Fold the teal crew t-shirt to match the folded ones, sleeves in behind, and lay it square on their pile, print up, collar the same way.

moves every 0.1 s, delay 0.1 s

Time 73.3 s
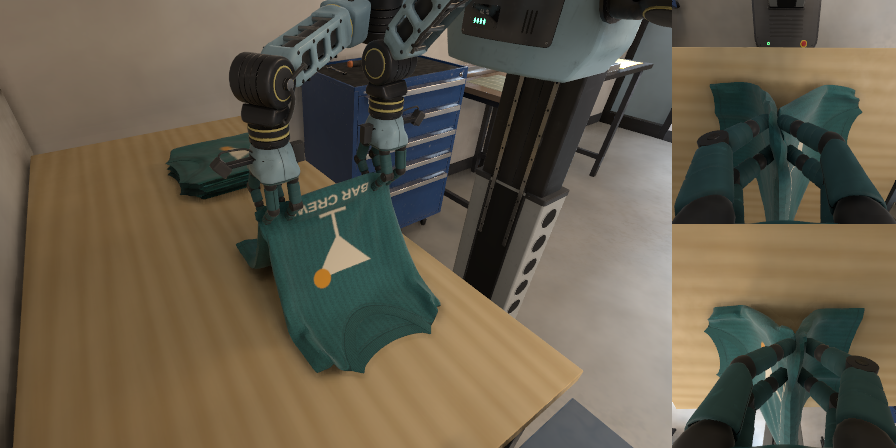C535 R476587378500600501446500584004t519505628i519526630m481518630r481498630e519518440 L522587408500600501554500416004t518500629i519480630m481487628r481507627e562479372

R503473503e499473501 L501473501e499474500
R503477503e499476502 L501478501e497478501
R502483504e499482501 L501484501e498485500
R502490503
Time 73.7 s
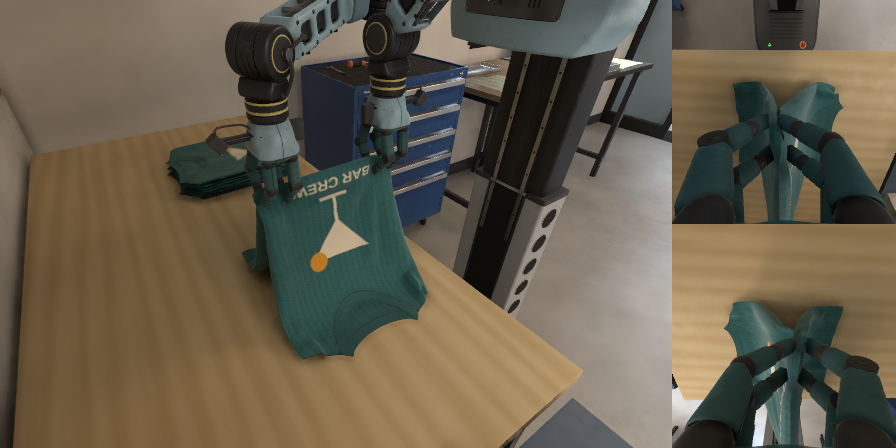C535 R476579378500600500446500584004t519505628i519526630m481518630r481498630e519509441 L522578408500600501554500416004t518500629i519480630m481487628r481507627e562469372

R502495503
L501498500
hold
hold
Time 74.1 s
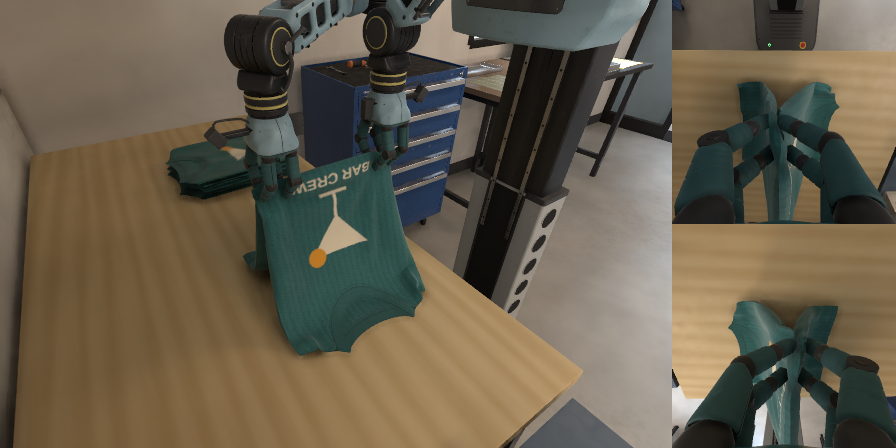C535 R476577378500600500446500584004t519505628i519526630m481518630r481498630e519506441 L522577408500600501554500416004t518500629i519480630m481487628r481507627e561467372

hold
hold
hold
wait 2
R502491503e481492514 L502491500499500501500
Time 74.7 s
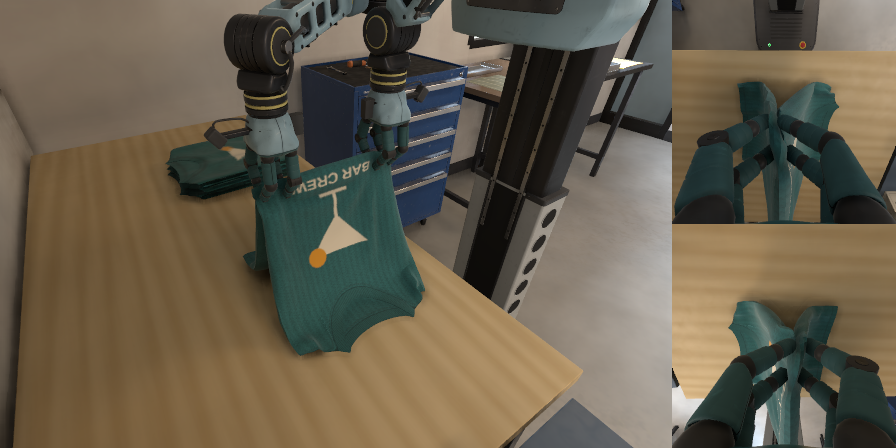C535 R476577378500600500446500584004t519505628i519526630m481518630r481498630e519506441 L522577408500600501554500416004t518500629i519480630m481487628r481507627e561467372

R502482503499500500500 L502484500
R502476504 L502478501
R502474504 L502477502
R502474503 L501476501
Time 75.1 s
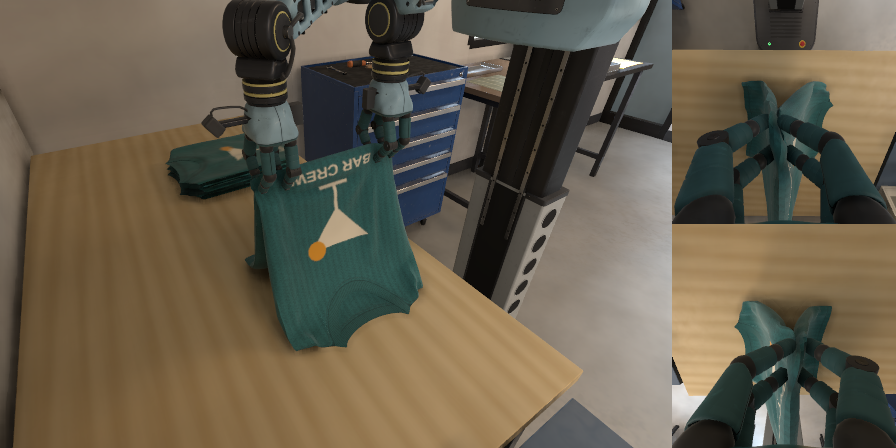C535 R476572378500600500446500584004t519505628i519526630m481518630r481498630e511503446 L522572408499600500554500416004t518500629i519480630m481487628r481507627e563464372

R503475502 L501476500
R503476501 L502476500
R502476501 L502477500
R502476502 L501477501
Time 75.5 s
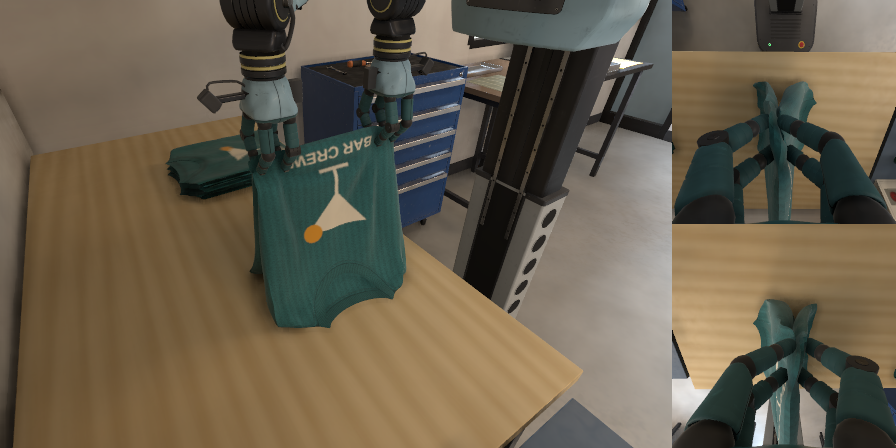C535 R477564378500600500446500584004t519505628i519526630m481518630r481498630e507498449 L522564408499600500554500416004t518500629i519480630m481487628r481507627e566460370

R501476503 L501477501
R502476503 L501476501
R501476503500501500500 L501477500
R501477503 L501477500500501500500
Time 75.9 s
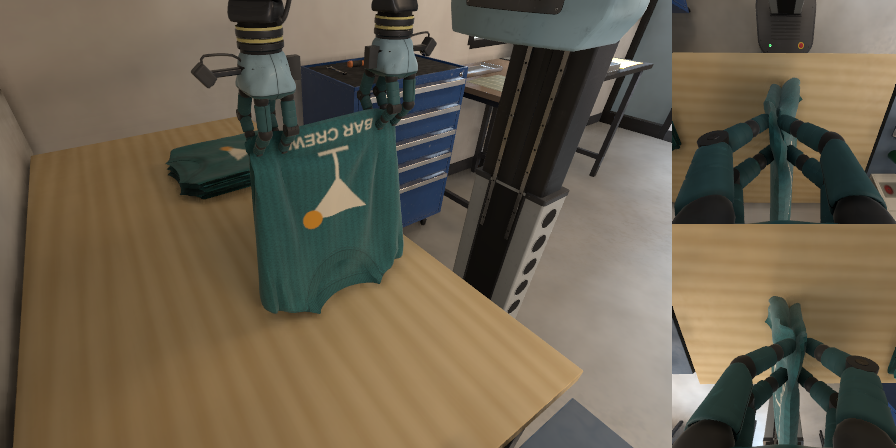C535 R476556379500600499446500584004t519505628i519526630m481518630r481498630e506493450 L522556408499600500554500416004t518500629i519480630m481487628r481507627e569456369

R500477503500502500500 L501477500
R500478503500502500500 L501478500500502500500
R500479504500502500500 L501480500
R500481504500502500500 L501482500499502500500
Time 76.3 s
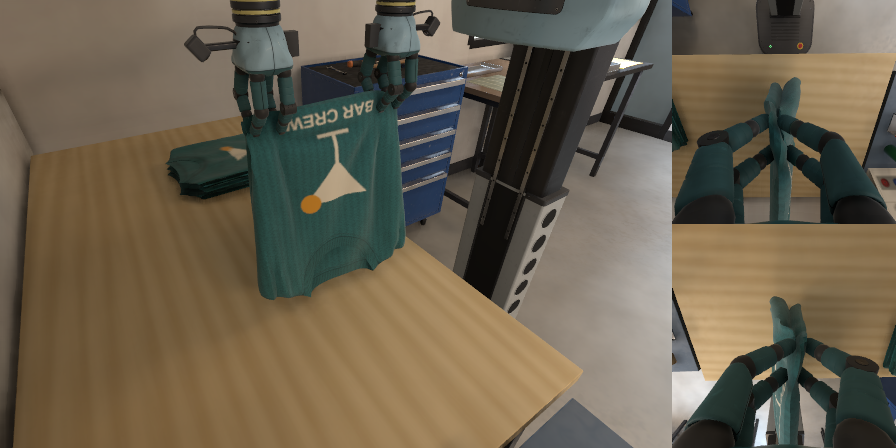C535 R476549379500600499448500585004t519505628i519526630m481518630r481498630e505490451 L522549408499600500552500415004t518500629i519480630m481487628r481507627e573453367

R499483506500503500500 L501484499499503500500
R497485508500505500500 L501485499499505500500
R494486511499507499500 L500486498499507499500
R492487513499509499500 L499486497499509499500
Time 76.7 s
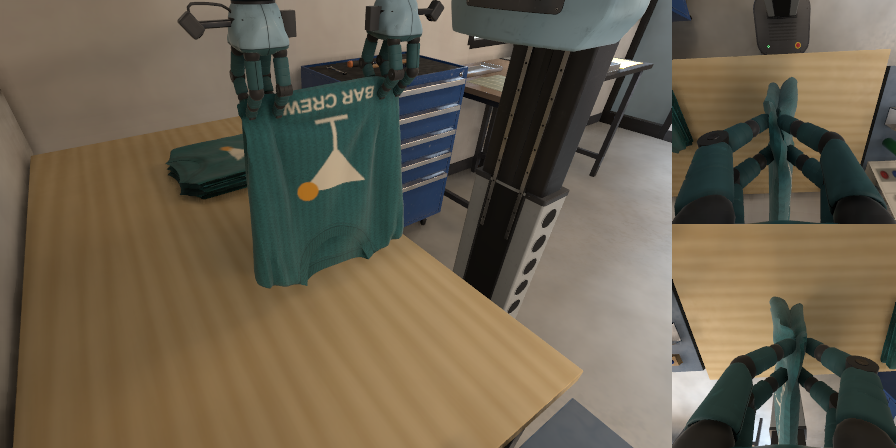C535 R475544380500600499450500587004t519505628i519526630m481518630r481498630e504487452 L522544407499600499550500413004t518500629i519480630m481487628r481507627e575451366

R490487516498511499500 L499487497498511499500
R489487518498513499500 L498488497498512499500
R489488520498514499500 L498489496497514499500
R488489522498515499500 L497490495497514499500
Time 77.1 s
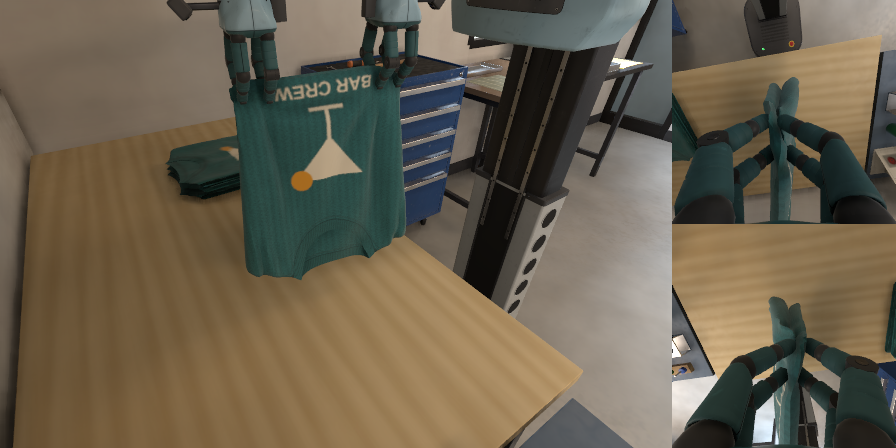C535 R471539385501600497463503593004t518505628i519526630m481518630r481498630e500484458 L521539406501600497537497407004t519500629i519480630m481487628r481507627e576451365

R488490522498515499500 L496490494497515499500
R488491522497515499500 L495491494497515500500
R489492522497515499500 L494492493497515500500
R489493522497515499500 L493493493497515500500
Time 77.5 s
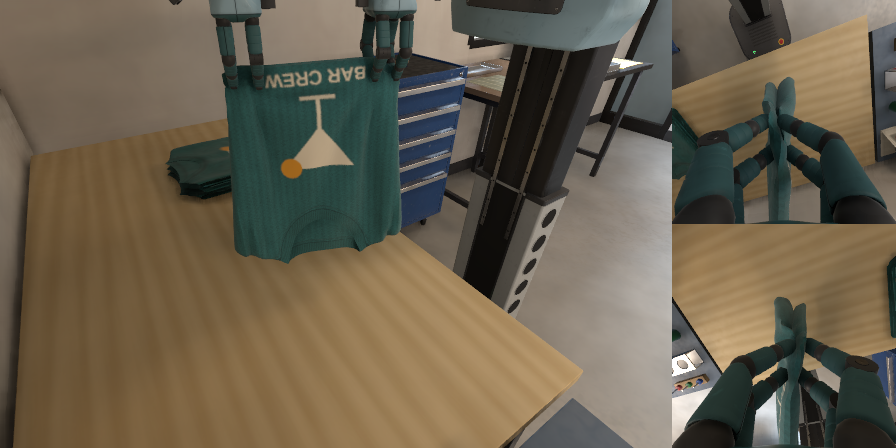C535 R466536392501600494480506598004t518505628i519526630m481518630r481499630e495482466 L519536403501600494520494402004t519500629i519480630m481487628r481506627e576451365

R489493522498516500500 L492494493497515500500
R488494522497516500500 L491494493497516500500
R488494522497517500500 L490495492496516500500
R488495523497517500500 L488495491496517500500
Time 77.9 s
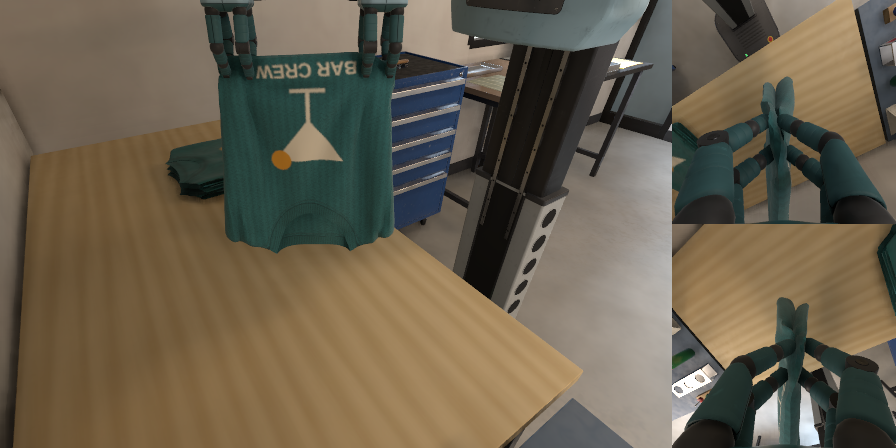C535 R462534399500600490498510599004t518505628i519525630m481518630r481499630e492481475 L516534401500600491502491400004t519500629i519480630m481487628r481506627e575452365

R488495523497517500500 L486495490496517501500
R488495523496518500500 L484495490496518501500
R489495523496518500500 L483496489495518501500
R490495523496518501500 L482496490495518501500
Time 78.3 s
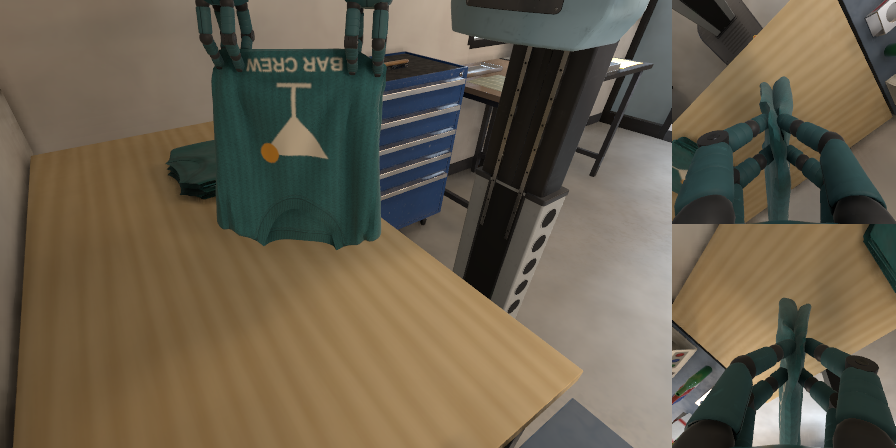C535 R457533407497599486518514597004t518505628i519525629m481518630r481499630e490480484 L511533397497599487482487402003t519500629i519480630m481487628r481506627e574454365

R490496523496518501500 L481496490495518502500
R491496522496518501500 L481496490496518502500
R492496521497518501500 L480496490496517502500
R493496519497517502500 L480497490496517502500
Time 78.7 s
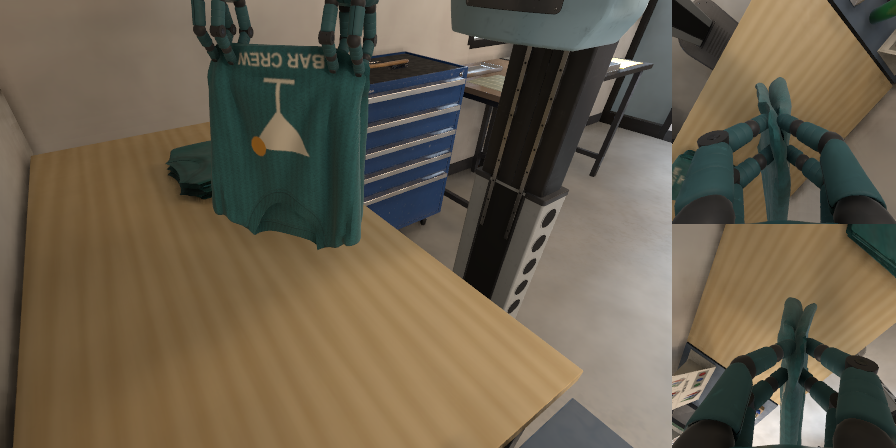C535 R453532415493598482538519591004t518505628i519525629m481518630r481499630e489480494 L503532394493598483463482409003t520500629i519480630m481487628r481506627e571456366

R494497518497516502500 L480498491496516503500
R495497517497516502500 L480498492497516503500
R496497516497515502500 L480497492497515503500
R496497515497515502500 L480497492497515503500
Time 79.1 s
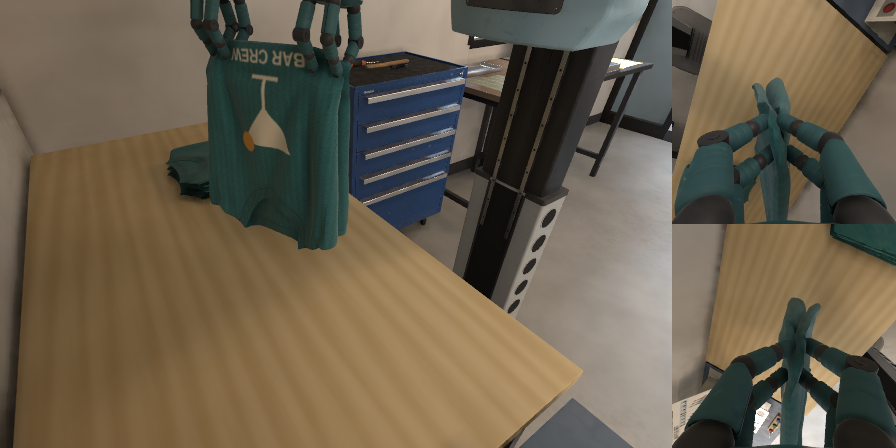C535 R450531421487597481554524581004t518505628i519525629m481518630r481499630e489479501 L496531391488597481447477419003t520500629i519480630m481487628r481506627e569458366

R496498514497515502500 L480497492497515503500
R496498513497515502500e502496511 L480498493497515503500
R497498512498514502500 L480499493497514503500
R498498511498513502500 L481498493497513504500
